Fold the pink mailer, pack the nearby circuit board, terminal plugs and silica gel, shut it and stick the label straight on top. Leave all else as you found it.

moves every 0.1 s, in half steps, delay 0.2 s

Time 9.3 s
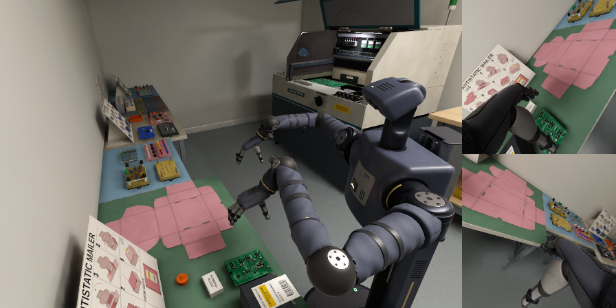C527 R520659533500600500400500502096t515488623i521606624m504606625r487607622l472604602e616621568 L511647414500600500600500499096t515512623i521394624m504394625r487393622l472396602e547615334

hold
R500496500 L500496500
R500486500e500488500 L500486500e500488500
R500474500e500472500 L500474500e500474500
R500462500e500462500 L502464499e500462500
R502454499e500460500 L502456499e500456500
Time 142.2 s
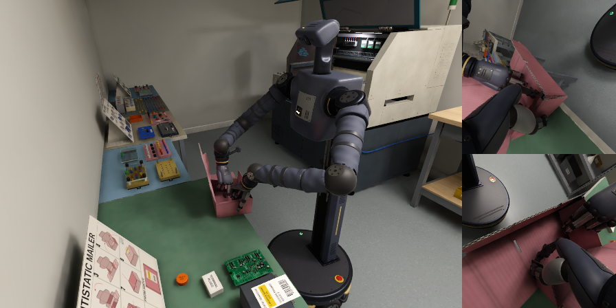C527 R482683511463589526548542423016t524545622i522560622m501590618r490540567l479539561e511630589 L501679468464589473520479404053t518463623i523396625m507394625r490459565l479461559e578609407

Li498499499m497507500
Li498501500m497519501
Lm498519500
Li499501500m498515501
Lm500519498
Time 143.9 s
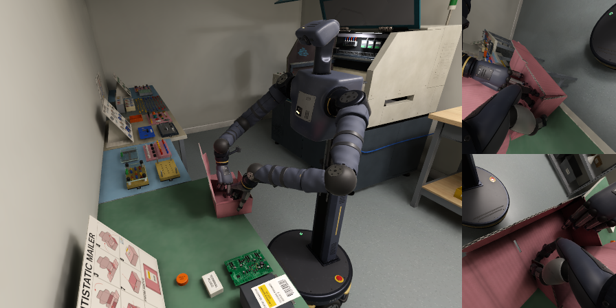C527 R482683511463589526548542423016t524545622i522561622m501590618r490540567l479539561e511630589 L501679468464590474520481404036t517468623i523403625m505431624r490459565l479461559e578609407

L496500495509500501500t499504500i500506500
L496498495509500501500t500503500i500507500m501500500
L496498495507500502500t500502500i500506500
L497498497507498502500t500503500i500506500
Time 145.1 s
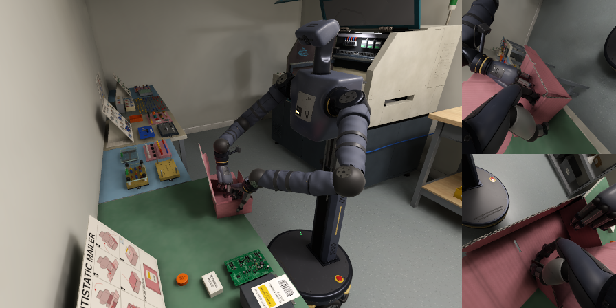C527 R482683511463589526548542423016t524545622i522561622m501590618r490540567l479539561e511630589 L501677468461591488521496402040t515479624i524422626m507425626r490460566l479461559e583609405

Lt501494499i500502500m500504499r500500498l500499498
Lt500497500i500502500
Lt500498500m500503500
L497506499491500499500t500498500i500503500m500504500r500500499
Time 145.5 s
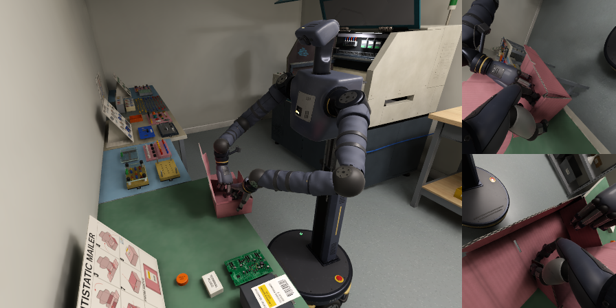C527 R482683511463589526548542423016t524545622i522561622m501590618r490540567l479539561e511630589 L501677468461591488521496402032t516472623i524424625m506428625r490460564l478460558e583609405

L498510501482500495500t500498500
L499514503475500493500t500498500i500503500m500504499
L498516501470500493500t500498500i500503500
L498512501475500493500t500498500m500503500
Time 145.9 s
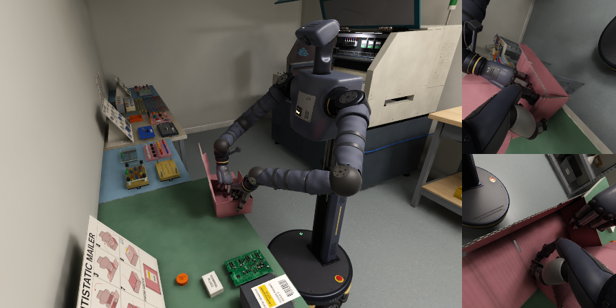C527 R482683511463589526548542423016t524545622i522561622m501590618r490540567l479539561e511630589 L501679468463590477520484403027t516470623i524427625m506431625r490460563l478460557e579609407

L497508499484500497500t500498500i500502500m500503500
L497500497497500499500t500498500i500502500m500503500
L497496497506500500500t500498500i500502500m500503500
L497492497509500503500t500498500i500503500m500504500
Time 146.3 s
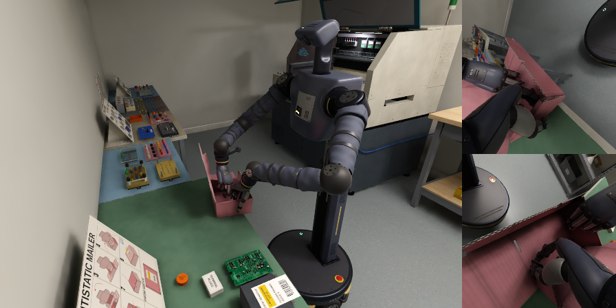C527 R482683511463589526548542423016t524545622i522561622m501590618r490540567l479539561e511630589 L501680468466588467520472406022t516468623i524429625m506433625r490460563l478460557e575610409

L497492497511500503500m500504499
L499492496520500504500t500498500i500503500m500505499
L499494496527500504500t499498500e524492484
L499496496525500505500t500496499i499504499m500505499
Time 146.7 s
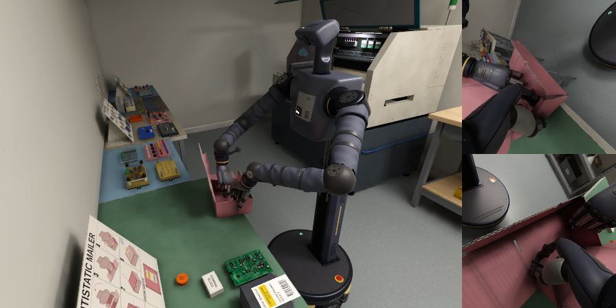C527 R482683511463589526548542423016t524545622i522561622m501590618r490540567l479539561e511630589 L501678468464590476520482404019t516466623i524430625m506434625r490460563l478460557e579609407

L496498495518500505500t500494498i499504499m500506498l501500499
L495500497511500503500t500493498i499504499m500506498r500499499
Lt500493498m499507498
Lt500492498i500503500l500500499
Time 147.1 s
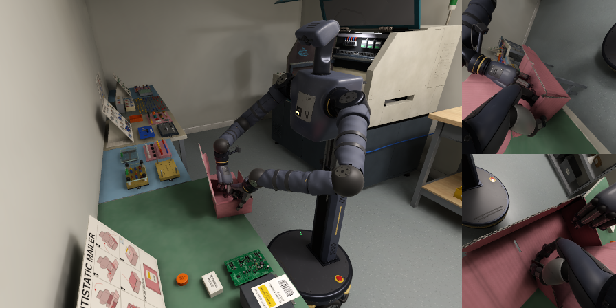C527 R482683511463589526548542423016t524545622i522561622m501590618r490540567l479539561e511631589 L501678468461591488520496402015t516464623i523434625m507436625r490460563l479460557e582609405

Lt500491497i500503499m499507497r500500499
Lt500489496i500504499m500507497l500500499
Lt500488496m500508497
Lt500487496r500500499
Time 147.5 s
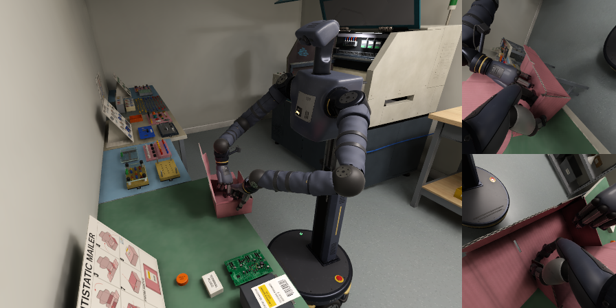C527 R482683511463589526548542423016t524545622i522560622m501590618r490540567l479539561e511631589 L501678468461591488520496402011t516463623i523436624m506438624r490459562l479460556e582609405

Lt500487495i500503499
Lt500485495m499508497l500500499
Lt501484494i500504499m499509496
Lt501483493i499504499m500510496
L497498503t501482493i499505499r499499499
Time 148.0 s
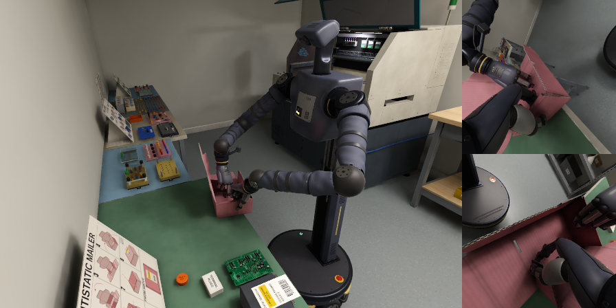C527 R482683511463589526548542423016t524545622i522560622m502590618r490540567l479539561e511631589 L501678467461591488520496402009t516462623i523438624m506439625r490459561l479460555e582608405

Lt501481492i499505499m500511495
Lt501480492i499506499m499512495l500499499
Lt501479491i499506498
Lt501477490i499507498m499513494r500500499
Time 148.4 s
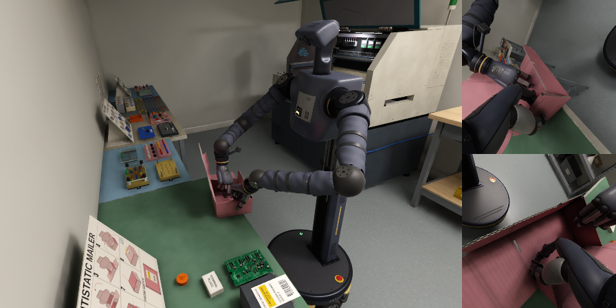C527 R482683511463589526548542423016t524545622i522560622m502590618r490540567l479539561e511631589 L501678467461591488520496402007t516461623i523439624m507440625r490459560l478460555e582608405

Lt501476489i500507498m499513494
Rt497511495i500494498m501507501 Lt501476489m498513494
Rt499505498i500498499m500503500 L497502505t502475488i499507498m498514494
Rt500499500i500501500m500501500 L497508505t502473487m499514493r500499499l501500499
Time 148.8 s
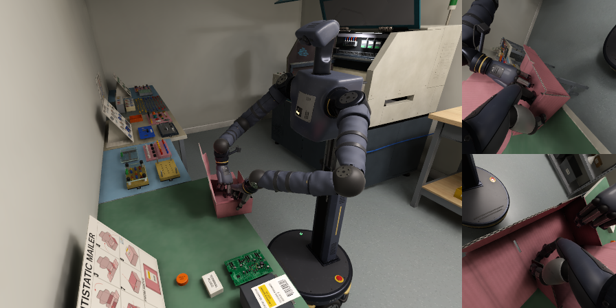C527 R482683511463589526548542423016t524545622i522560622m502590618r490540567l479539561e511631589 L501678467461591488520496402004t516460623i523441624m507441625r490459559l478459554e582608405

Rt500498500i500502500m500502500 L497512505t502472486i499507497
Rt500498500i500504501m500504501 L497518505t503471485i499508497m499515492
R499508509504506499500t500497500i500505501m501507502
R497498511501514497500t496479501i501514502m501514505 L497518505t503470484m497515492r500500499
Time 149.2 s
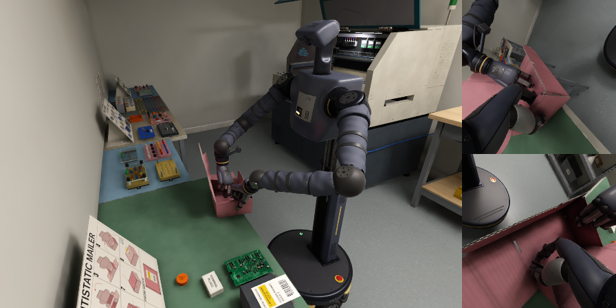C527 R483683511463589526548542423018t524542622i522562622m500588617r490540567l479539561e511631589 L501678467460591489520497402004t516460623i523442624m508442624r490458559l479459553e583609405

R498484513499522496500t494466502i501523503m504522507l500500499 Lt503469483i499508497m497516492
R498472513496528495500t493461502i501529502m505522506 L499518503t504469483i498512495
R498454513496526495500t495469500i501526501m505518503
R495436512497520497500t497478498i501516500m506507501 Lt506467482i498513494m503517491r500499499l500499499
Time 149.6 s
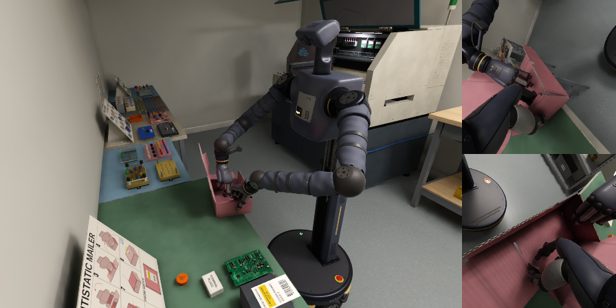C527 R483680513468590529539540417060t520517625i522581625m502602623r490540567l479539560e512631592 L501678467460591489520497402003t514460623i523442624m503442624r490458558l479459553e583609405

R499424509497514499500i501509499m502496501e482474514 L498516501
R503422510497510499500t499494499i500504499m500492501 Lt506466480i499514494m501518490
R511438513493514498500t499497499i500503499
R519464515490522495500m499497500 Lt506464479i498515494m498519490r500500499
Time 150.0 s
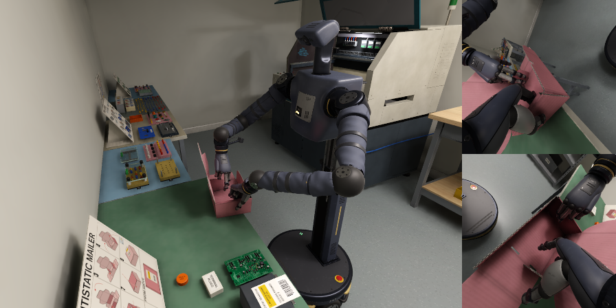C527 R484666516474592530527537411096t516490623i524603625m508611625r490540567l479539560e509626596 L500678468460591489520497402003t516460623i522442623m509442624r490457557l478458552e582609405

R528486514486528494500
R532496515484530495500 Lt508463478m503519489l500500499
R535498516484532495500
R535498516484532495500
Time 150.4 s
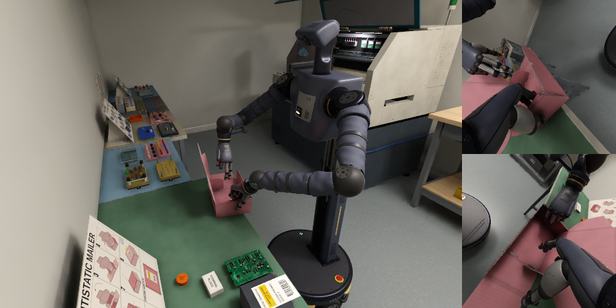C527 R490659519482595525512528405096t515488623i524606624m506607626r490540567l479539560e513629603 L500678468460591489520497402003t514460622i523442623m503442624r490457557l478458552e582609405

R535500516484532495500
R534500514484532495500
R537502511486532494500
R542504507484530495500
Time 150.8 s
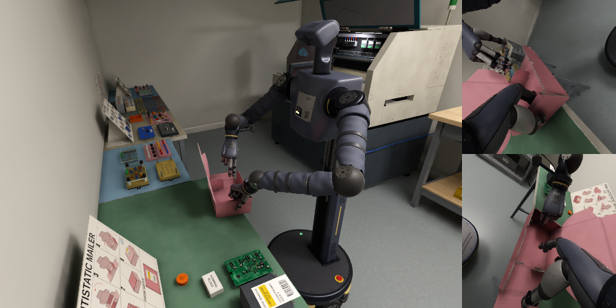C527 R498658522490598516489515402096t515488623i524606624m506607626r490540567l479539560e521633612 L500678468460591489520497402003t516460622i523442624m508442624r490457556l478458551e582609405

R553508496484530497500
R565516481485532499500
R574520470483532499500
R578522467483530499500
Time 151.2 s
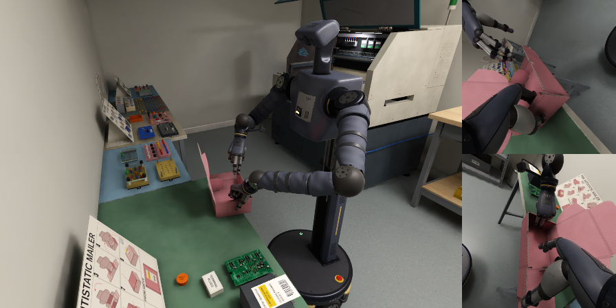C527 R510659522496600505466504406096t515488623i524606624m506607626r490540567l479539560e532639616 L500678468460591489520497402003t516460622i523442624m508442624r490457556l478458551e582609405

R568526463485528500500
R554532464488524502500
R535538464492518502500
R520544464496512501500
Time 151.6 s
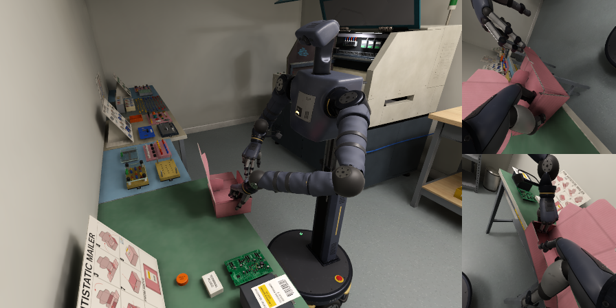C527 R526664514496600494446493416096t515488623i524606624m506607626r490540567l479539560e549649611 L500678468460591489520497402003t516460622i523442624m508442624r490457556l478458551e582609405

R509538470498508501500 Lt507464478m497520488
R504528480
R503516489500502500500
hold
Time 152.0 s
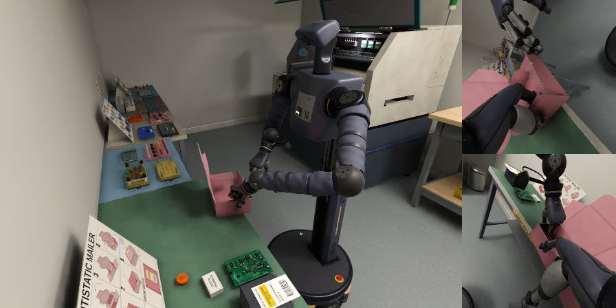C527 R530672507494599491439490422096t515488623i524606624m506607626r490540567l479539560e556653606 L500678468460591489520497402003t516460622i523442624m507442624r490457556l478458551e582609405

hold
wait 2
R496500499
R492502501
hold
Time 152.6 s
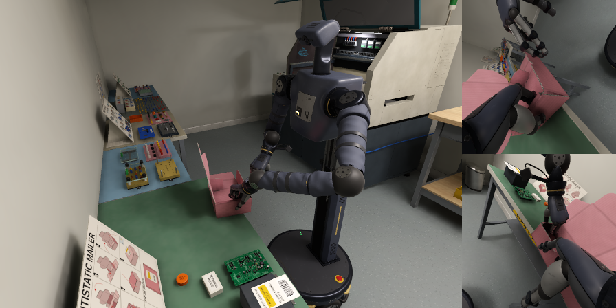C527 R531674506494599492438490422096t515488623i524606624m506607626r490540567l479539560e556653606 L500678468460591489520497402003t515460622i523442624m506442624r490457556l478458551e582609405

hold
hold
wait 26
R493502492
R488504481
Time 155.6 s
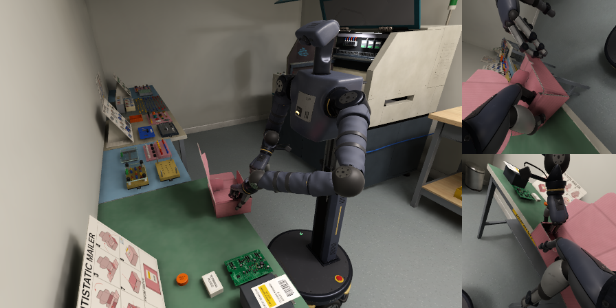C527 R530674506494599492438490422096t515488623i524606624m506607626r490540567l479539560e556653606 L500678468460591489520497402003t515460622i523442624m506442624r490457556l478458551e582609405

R483504472
R480504471500498500500
R478502478
R479500488
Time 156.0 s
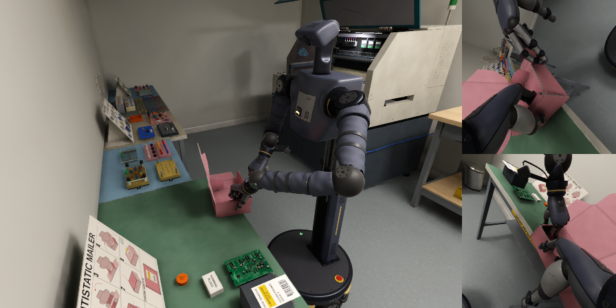C527 R527674501494599492439490422096t515488623i524606624m506607626r490540567l479539560e554654601 L500678468460591489520497402003t515460622i523442624m506442624r490457556l478458551e582609405

R484498495 L503522501
R489500497m500502499 L503526501t509464478
R497502499m500503499 L502530499t506464478i498516493m499519489
R506504500 L502534499
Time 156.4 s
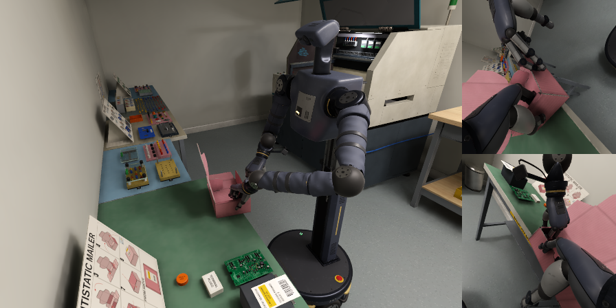C527 R525674500494599491439490421096t515488623i524606624m507604626r490540567l479539560e552654599 L500678468460591489520497402003t515460622i523442624m506442624r490457556l478458551e582609405

R511506501m499504499
R509506501m500501500 L504534499
R503504501m500499500
L504534499
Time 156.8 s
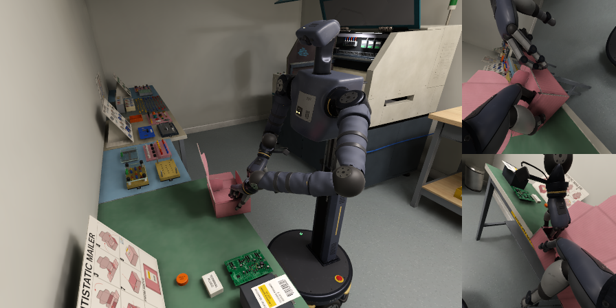C527 R527675500494599491439489421096t515488623i524606624m506608625r490540567l479539560e554654600 L500678468459591489521497402003t515460622i524442623m507443624r490457556l478458551e582609405

hold
hold
hold
hold
R495502497
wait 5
L504538499
L504542499
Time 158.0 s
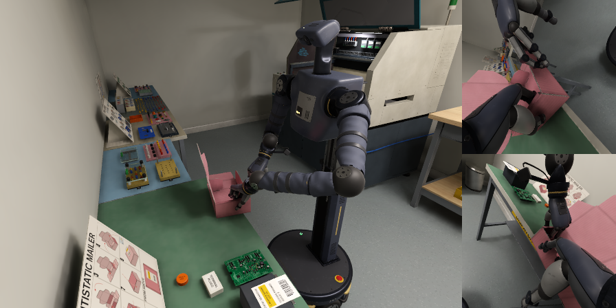C527 R527675500494599491439489421096t515488623i524606624m506606625r490540567l479539560e554654600 L500679468459591489521497402003t515460622i524442623m507443624r490457556l478458551e582610405

L504546499
L504548499
L503548497
hold
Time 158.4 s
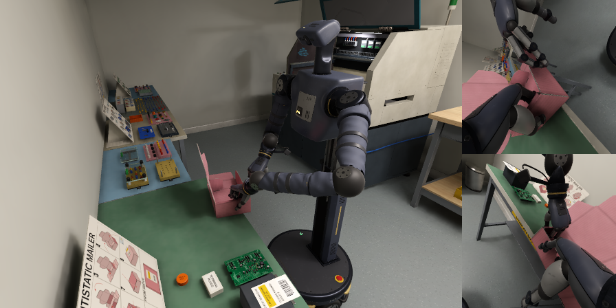C527 R528675500494599491439489421096t515488623i524606624m506606625r490540567l479539560e554654600 L500679468459590489521498402003t515461622i524443622m507444622r490457556l478458551e582610406

L505546496
hold
Li497513495m498517492
hold
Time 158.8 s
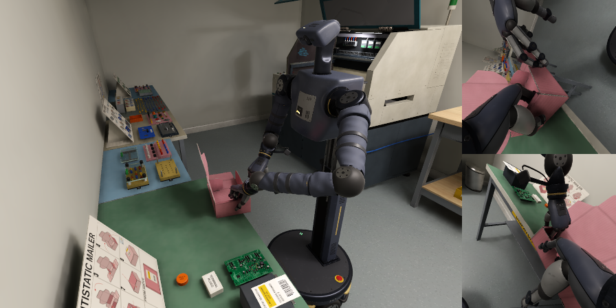C527 R528675500494599491439489421096t515488623i524606624m506606625r490540567l479539560e554654600 L500679468458590489521498402003t515461622i524444622m507444622r490457556l478458551e582610406

hold
hold
L505550496
L505552496
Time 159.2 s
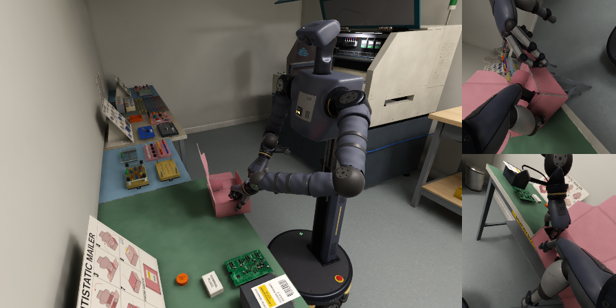C527 R528675500494599491439489421096t515488623i524606624m506606625r490540567l479539560e554654600 L500679468458590489521498402003t514461622i523443623m508444623r490457556l478458551e582610406

L505556496
L505560496
L505560496
R491504497
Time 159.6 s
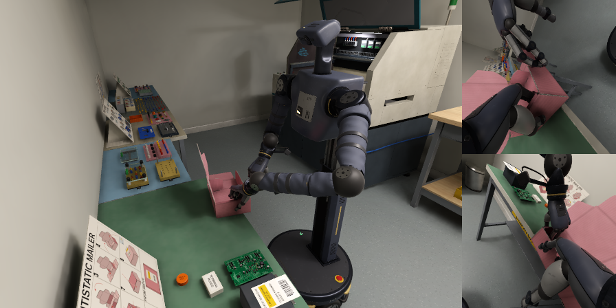C527 R528675500494599491439489421096t515488623i524606624m506606625r490540567l479539560e554654600 L500680468458590489521498402003t514462623i522444622m508444622r490457555l478458551e582610406

hold
hold
hold
hold
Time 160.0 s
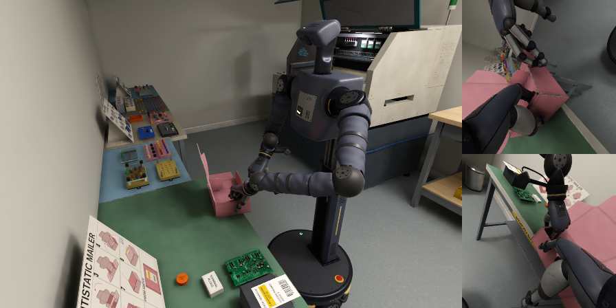C527 R528675500494599491439489421096t515488623i524606624m506606625r490540567l479539560e554654600 L500680468458590489521498402003t514462623i522444622m508444622r490457555l478458551e582611406

hold
hold
hold
hold
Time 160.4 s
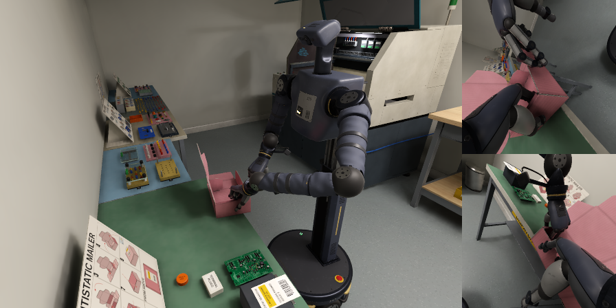C527 R528675500494599491439489421096t515488623i524606624m506606625r490540567l479539560e554654600 L500680468458590489521498402003t514462623i522444622m508445622r490457555l478458551e582611406

hold
hold
hold
hold
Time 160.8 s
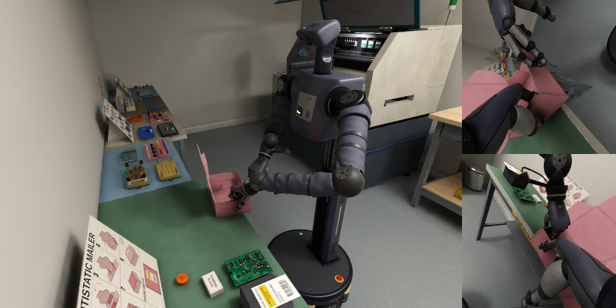C527 R528675500494599491439489421096t515488623i524606624m506606625r490540567l479539560e554654600 L500680468458590489521497402003t514462623i522444622m508445622r490456555l478458551e582611406

hold
hold
hold
hold
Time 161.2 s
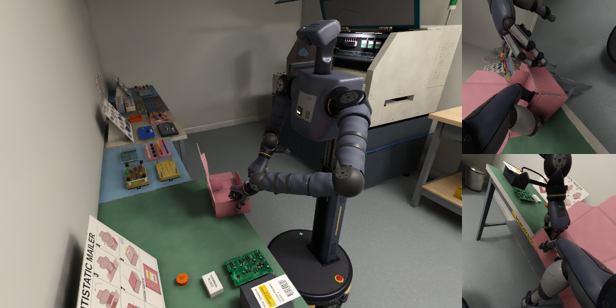C527 R528675500494599491439489421096t515488623i524606624m506606625r490540567l479539560e554654600 L500680468458590489521497402003t514462623i522444622m508445622r490456555l478458551e582611406

hold
hold
hold
hold
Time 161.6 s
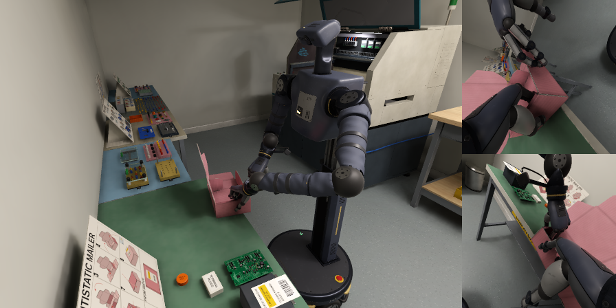C527 R528675500494599491439489421096t515488623i524606624m506606625r490540567l479539560e554654600 L500680468458590489521497402003t514462623i522444622m508445622r490456555l478458551e582611406

hold
hold
hold
hold
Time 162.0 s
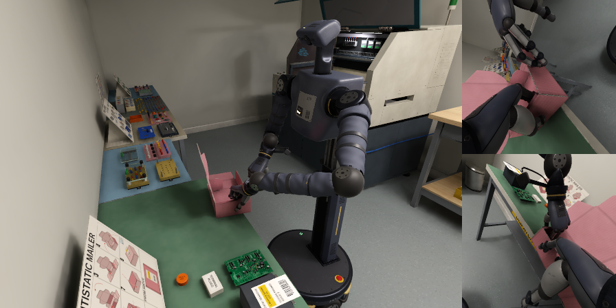C527 R528675500494599491439489421096t515488623i524606624m506606625r490540567l479539560e554654600 L500680468458590489521497402003t514462623i522444622m508445622r490456555l478458551e582611406

hold
hold
hold
hold
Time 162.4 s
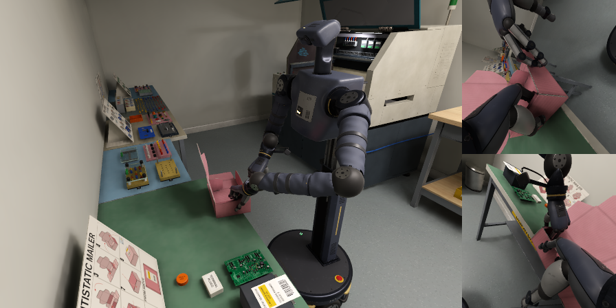C527 R528675500494599491439489421096t515488623i524606624m506606625r490540567l479539560e554654600 L500680468458590489521497402003t514462623i522444622m508445622r490456555l478458551e582611406

hold
hold
hold
hold
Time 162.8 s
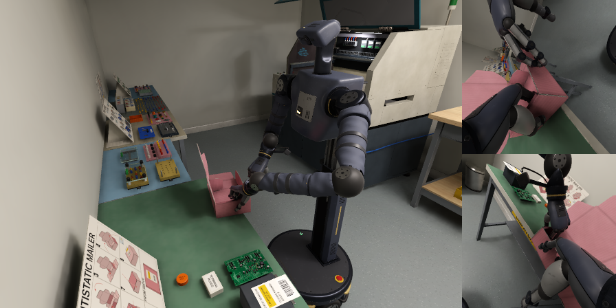C527 R528675500494599491439489421096t515488623i524606624m506606625r490540567l479539560e554654600 L500680468458590489521497402003t514462623i522444622m508445622r490456555l478458551e582611406

hold
hold
hold
hold
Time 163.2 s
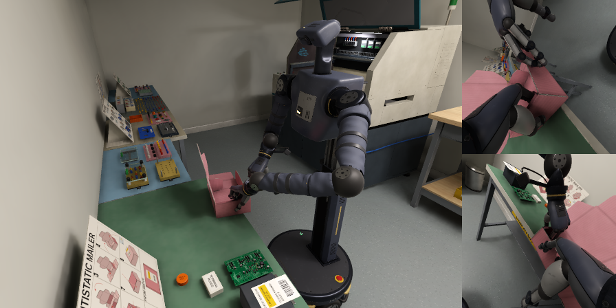C527 R528675500494599491439489421096t515488623i524606624m506606625r490540567l479539560e554654600 L500680468458590489521497402003t514462623i522444622m508445622r490456555l478458551e582611406

hold
hold
hold
hold
hold
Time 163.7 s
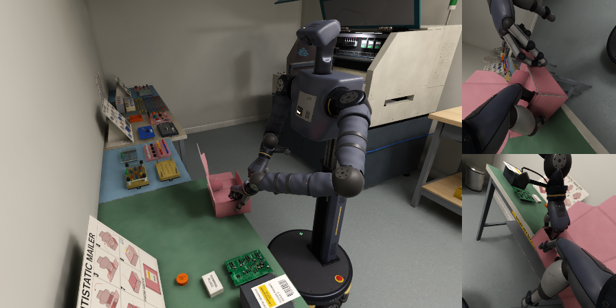C527 R528675500494599491439489421096t515488623i524606624m506606625r490540567l479539560e554654600 L500680468458590489521497402003t514462623i522444622m508444622r490456555l478458551e582611406

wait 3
R490504507502498499500 L506552494
R488504521503496497500 L506544494
R484506537503492497500 L506534494
R485506545505490496500 L506524494
